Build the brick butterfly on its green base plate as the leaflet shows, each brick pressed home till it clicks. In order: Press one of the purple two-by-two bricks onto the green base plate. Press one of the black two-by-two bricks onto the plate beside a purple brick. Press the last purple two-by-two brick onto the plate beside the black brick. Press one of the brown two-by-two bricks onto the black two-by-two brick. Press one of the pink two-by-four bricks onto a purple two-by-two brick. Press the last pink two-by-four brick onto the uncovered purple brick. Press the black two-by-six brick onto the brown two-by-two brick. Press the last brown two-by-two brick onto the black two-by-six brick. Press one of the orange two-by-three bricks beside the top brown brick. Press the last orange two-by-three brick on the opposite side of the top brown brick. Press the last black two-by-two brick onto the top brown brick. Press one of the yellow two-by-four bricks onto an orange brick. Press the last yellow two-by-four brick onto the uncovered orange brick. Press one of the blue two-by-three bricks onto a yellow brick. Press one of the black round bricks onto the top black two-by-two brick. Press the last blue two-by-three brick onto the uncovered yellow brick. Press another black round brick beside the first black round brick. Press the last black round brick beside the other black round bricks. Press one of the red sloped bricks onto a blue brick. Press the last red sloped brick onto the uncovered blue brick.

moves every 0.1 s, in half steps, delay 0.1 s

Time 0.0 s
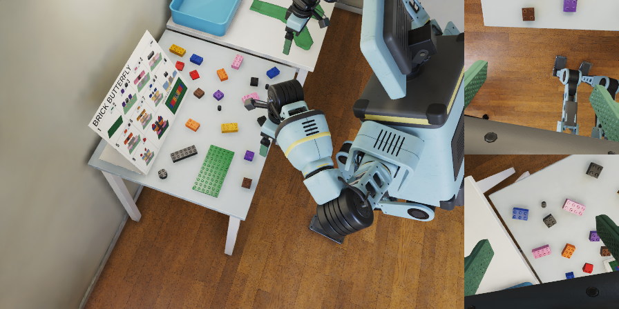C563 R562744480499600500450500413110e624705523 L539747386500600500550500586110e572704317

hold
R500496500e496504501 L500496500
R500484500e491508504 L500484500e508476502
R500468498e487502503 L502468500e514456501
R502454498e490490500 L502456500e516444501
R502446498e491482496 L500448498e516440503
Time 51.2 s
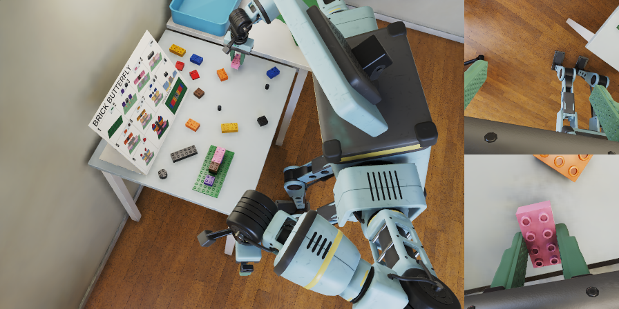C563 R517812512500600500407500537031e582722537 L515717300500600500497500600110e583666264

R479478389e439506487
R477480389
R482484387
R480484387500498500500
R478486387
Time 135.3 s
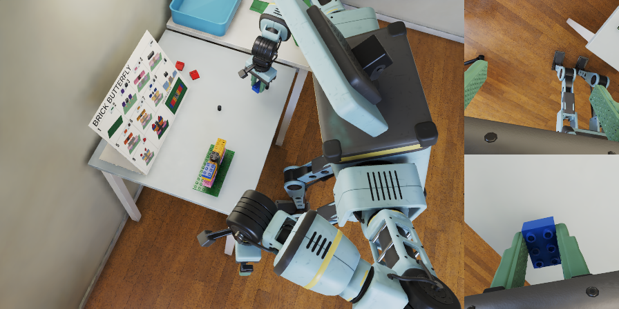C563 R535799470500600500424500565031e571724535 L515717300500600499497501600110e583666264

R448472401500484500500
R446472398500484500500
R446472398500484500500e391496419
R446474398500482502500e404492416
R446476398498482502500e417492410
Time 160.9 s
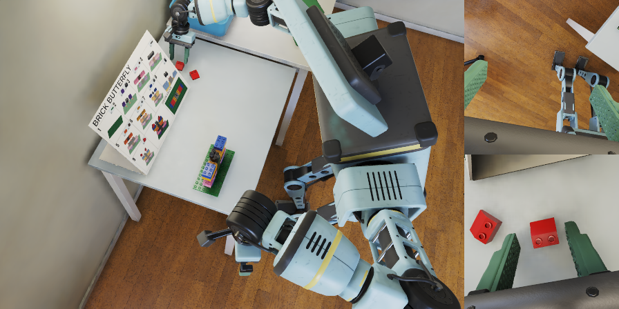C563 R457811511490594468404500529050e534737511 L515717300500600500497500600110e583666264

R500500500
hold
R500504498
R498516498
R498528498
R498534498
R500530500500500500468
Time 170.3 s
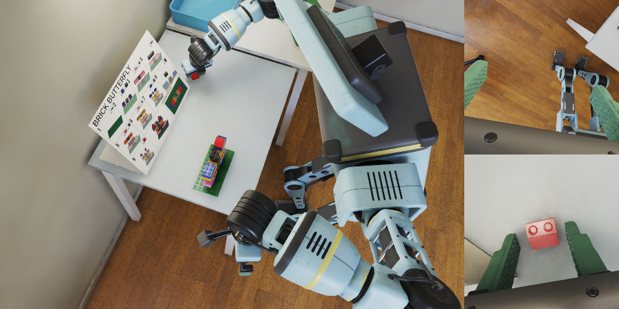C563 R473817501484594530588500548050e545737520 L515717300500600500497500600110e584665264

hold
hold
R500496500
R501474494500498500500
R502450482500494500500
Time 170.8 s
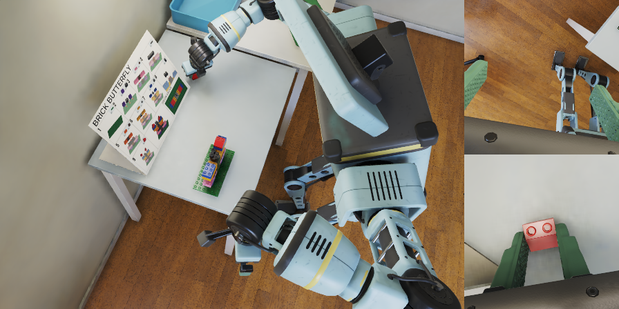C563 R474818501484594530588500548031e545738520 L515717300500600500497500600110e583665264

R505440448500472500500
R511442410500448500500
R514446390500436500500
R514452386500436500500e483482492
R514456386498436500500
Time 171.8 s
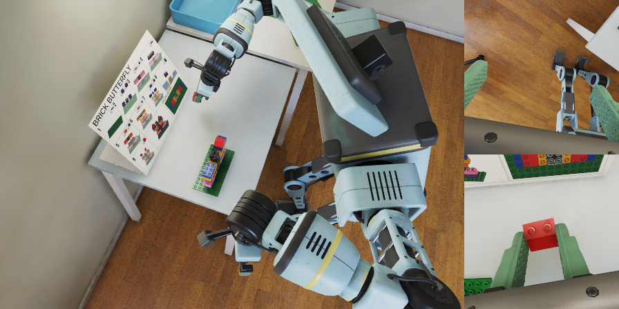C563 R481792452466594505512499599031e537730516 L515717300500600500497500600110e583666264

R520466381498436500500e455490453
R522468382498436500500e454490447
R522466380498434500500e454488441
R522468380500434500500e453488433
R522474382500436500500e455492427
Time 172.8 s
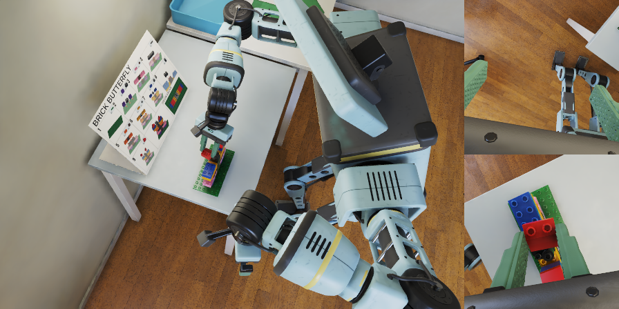C563 R493778387485594470411500545031e513725479 L515717300500600500497500600110e583666264

R504536493498484500500
hold
hold
hold
R500504502
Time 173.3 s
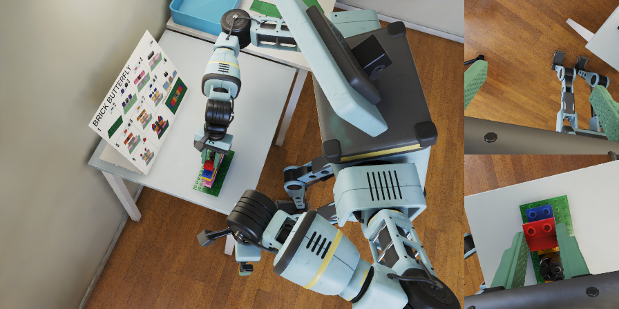C563 R494784382489594467405500531031e513729476 L515717300500600500497500600110e583666264

R500508502
R500510502
R500510500
R500510500
R500510500
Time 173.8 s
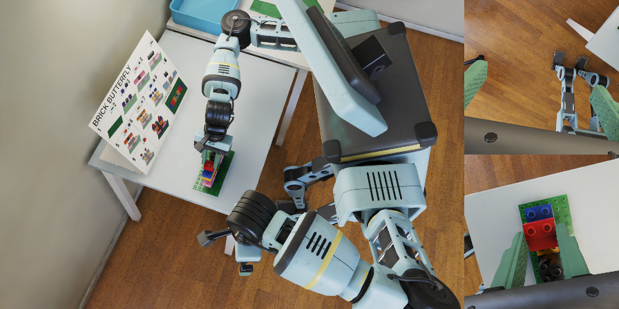C563 R494786383489594468405500532031e513730476 L515717300500600500497500600110e583666264

R502510502
R502512502
R501518504
R503524505
R503520505503500497500
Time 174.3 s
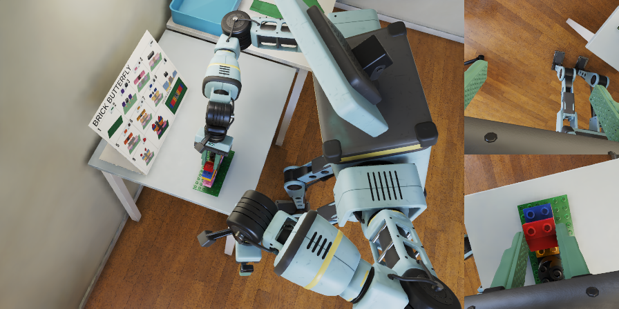C563 R494788383489594467405500532031e513731477 L515717300500600500497500600110e583666264

hold
hold
hold
R502512502502500498500
R502504500
hold
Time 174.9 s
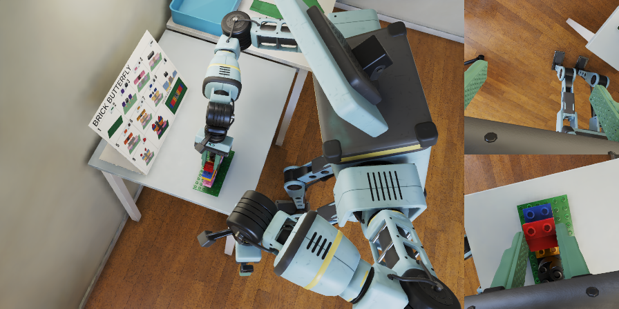C563 R494788383488594467405499532031e513732477 L515717300500600500497500600110e583666264

R500502500500500498516
hold
R500502500
hold
R500496500
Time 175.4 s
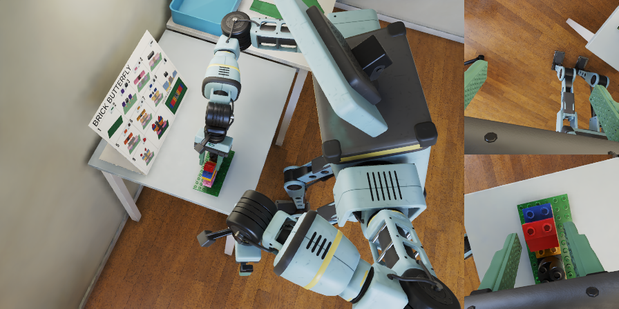C563 R494789383489594467405500532047e513732476 L515717300500600500497500600110e583666264

R502474500
R508452500502500500500
R540442505515500495500
R576442506531500490500e484440460
R599448507537500488500e484438441
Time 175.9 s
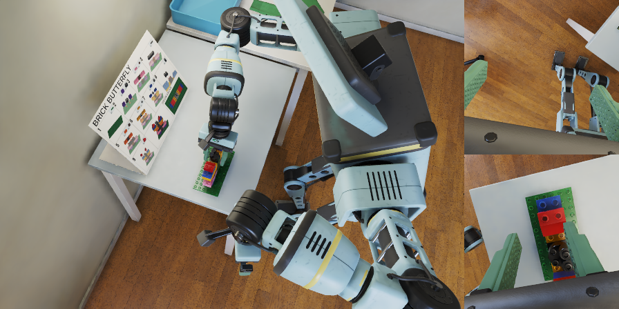C563 R500778383491596474405500532047e512726475 L515717300500600500497500600110e583666264

R602458510537500488500e489448438
R584468508529500490500
R562476505518500494500
R536488504509500496500
hold
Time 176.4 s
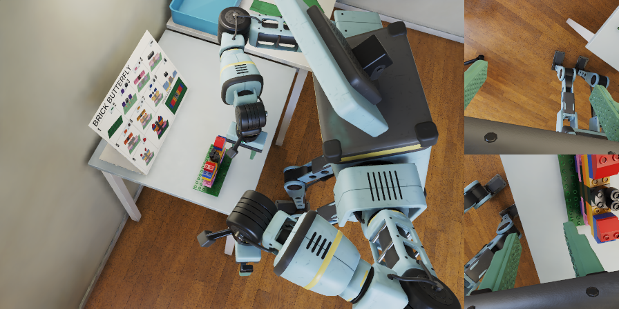C563 R521769385499600499405499532047e510714462 L515717300500600500497500600110e583666264

hold
hold
hold
hold
hold
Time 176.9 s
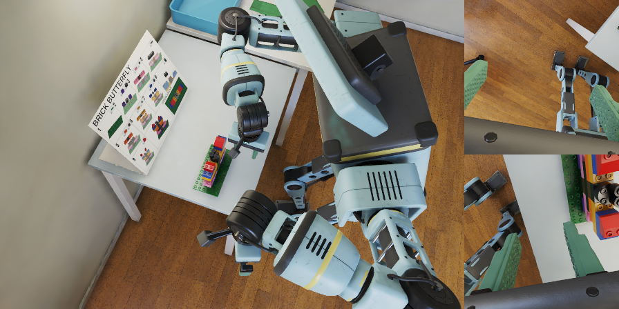C563 R522769385500600500405500532047e509714461 L515717300500600500497500600110e583666264

hold
hold
hold
hold
hold
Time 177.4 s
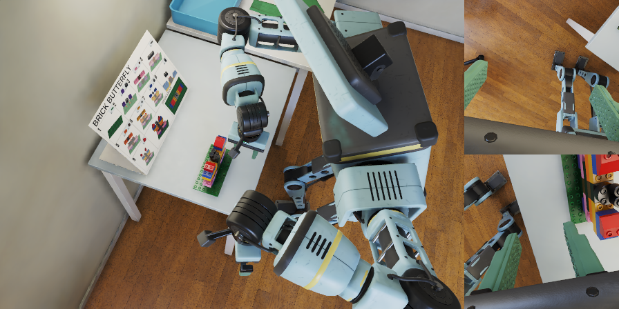C563 R522769385500600500405500532047e509714461 L515717300500600500497500600110e583666264

done
